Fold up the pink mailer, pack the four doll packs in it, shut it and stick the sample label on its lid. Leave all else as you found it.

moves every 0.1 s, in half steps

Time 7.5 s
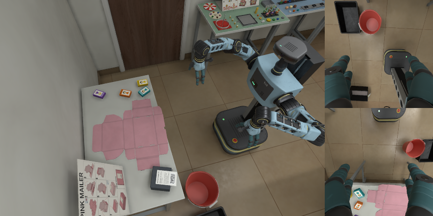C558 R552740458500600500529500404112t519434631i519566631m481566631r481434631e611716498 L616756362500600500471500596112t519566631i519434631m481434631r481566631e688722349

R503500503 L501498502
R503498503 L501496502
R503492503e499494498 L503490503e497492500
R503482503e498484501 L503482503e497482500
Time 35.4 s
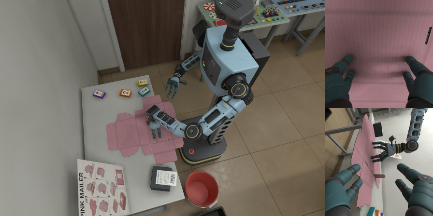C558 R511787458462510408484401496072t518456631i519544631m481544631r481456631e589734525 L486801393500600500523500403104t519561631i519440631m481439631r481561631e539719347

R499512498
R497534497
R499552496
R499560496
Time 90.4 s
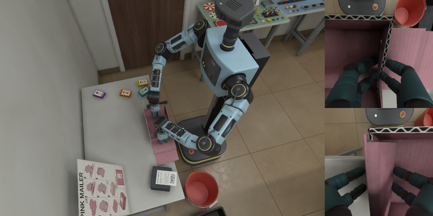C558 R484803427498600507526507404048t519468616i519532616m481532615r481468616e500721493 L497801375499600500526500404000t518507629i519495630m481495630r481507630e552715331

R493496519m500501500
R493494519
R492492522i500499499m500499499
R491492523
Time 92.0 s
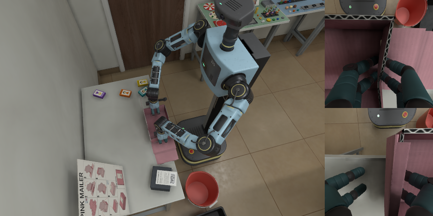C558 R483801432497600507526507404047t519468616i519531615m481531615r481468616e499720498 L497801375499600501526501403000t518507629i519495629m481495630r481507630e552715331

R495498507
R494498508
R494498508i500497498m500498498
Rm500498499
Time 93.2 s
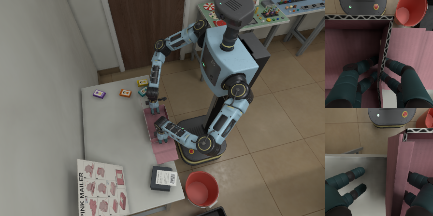C558 R482801433498600505526506404048t519468616i519532615m481532615r481468616e499720499 L497801375499600501526501403000t518507629i519495629m481495630r481507630e552715331

R502508487475500492500
R502510487476500494500
R504510489479498494500t500502498m500499499r500502498
R502508490479500494500t500504496i500498497m500497497r500504496
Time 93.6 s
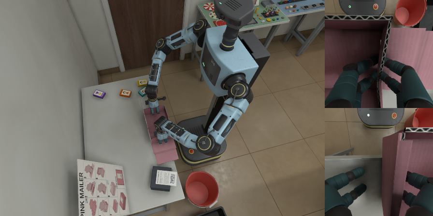C558 R483803430502600491526490404045t519469615i519530614m481530614r481468615e501721504 L497801375499600500526501403000t518507629i519495629m481495630r481507630e551715331

R502504490482500494500t500505499i500493498m500493498r500507498
R502504490482500494500t500503497i500497497m500497497r500504497
R502502490482500494500t500504498i500495498m500495498r500506498
R502500490481500496500t500508495i500489494m500489494r500512493
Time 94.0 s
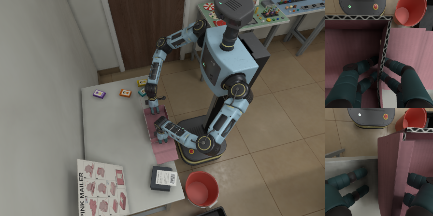C558 R483803429506598479526478406036t519474612i519525611m481525611r481474612e503722507 L497801375499600500526501403000t518507629i519495629m481495630r481507630e551715331

R501500492479500494500t500501498i500500498m500500498r500501498
R502500490476500494500t500503497i500496497m500497497r500503497
R501500492476500494500t500499500i500503500m500503500r500497500e509500523
R501500492474500494500t500501500i500500501m500500501r500501500
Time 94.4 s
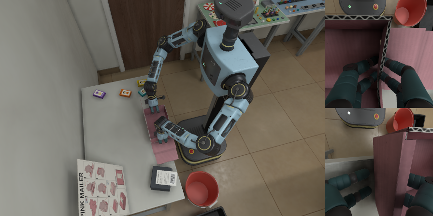C558 R484803427509594467525466409028t519477609i519521608m481521608r481479609e504723511 L497801375499600500526501403000t518507629i519495629m481495630r481507630e551715331

R501498492474500494500t500502499i500497499m500496499r500504498
R501498492476500494500t500503500i500498500m500498500r500501500
R500498494483500496500t500504498i500494497m500494497r500505497
R500500497t500499501i500500501m500500501r500499501
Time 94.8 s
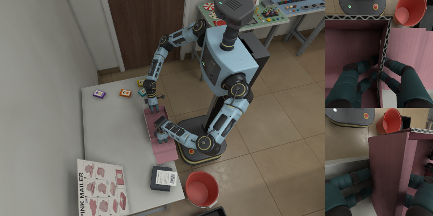C558 R484803425512587453523451416023t519480608i519519608m481519608r481481608e506724515 L497801375499600500526501403000t518507629i519495629m481495630r481507630e551715331

Rt500500501m500501501
Rt500503502i500499502m500499502r500502502
Rt500504498i500495498m500495498r500505498
Rt500503500i500497500m500498500r500503500
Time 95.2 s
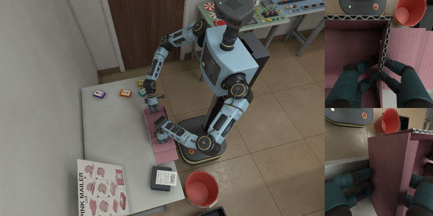C558 R484803425512587451523450417019t519482609i519517609m481517609r481483609e507724515 L497801375499600500526501403000t518507629i519495629m481495630r481507630e551715331

Rt500505497i500493496m500493496r500507496
Ri500494497
R500504497t500501499i500498499m500498499r500502499
R500508497t500501500i500498499m500498499r500503499
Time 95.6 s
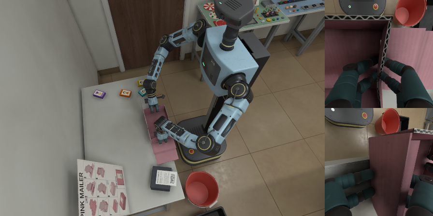C558 R484803425512587452523450417012t519486607i519513607m481513607r481486607e507724515 L497801375499600500526500403000t518507629i519495629m481495630r481507630e551715331

R500512497
R500514497t500502500i500497499m500497499r500504499
R502516496i500496498m500496498
R502518496t500502500i500495497m500495497
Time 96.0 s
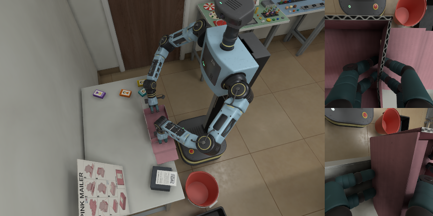C558 R484804426512587452523450416011t519487607i519514607m481514607r481488605e507725514 L497801375499600500526500403000t518507629i519495629m481495630r481507630e551715331

R502520496i500494497m500494497r500503501
R502524496t500502499i500494496r500504499
hold
hold
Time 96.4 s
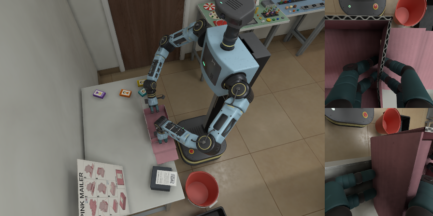C558 R484804426512587452523451416010t518487606i519513607m481513607r481488604e507725514 L497801375499600500526500403000t518507629i519495629m481495630r481507630e551715331

Ri500494497r500503501
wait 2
R500526494t500501500i500497498m500497498r500501500
R500528494t500500499i500500499m500500499r500500499
Rt500498500i500502500m500502500r500498500
Rt500496500i500503500m500503500r500496501
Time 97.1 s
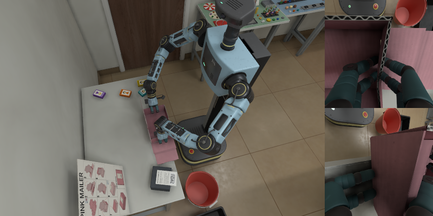C558 R484804425512587452523450416013t518486606i519515607m481515607r481488603e507725514 L497801375499600500526501404000t518507629i519495629m481495630r481507630e551715331

Rt500497500r500497501
Rt500499500i500499500m500501500r500499501
R502516499t500494501i500507501m500508501r500493503
R502506499t500493502i500508502m500509502r500492504
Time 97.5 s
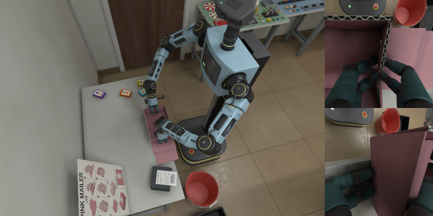C558 R484804425512586451523450417024t518481607i519521608m481521608r481483605e507725514 L497801375499600500526501404000t518507629i519495629m481495630r481507630e551715331

R502496496t500493502i500509502m500510502r500492504
R502484496t500495502i500506501m500507501r500494503
R500464497t500495502i500504501m500504501
R500446500t500498501i500501500m500501500
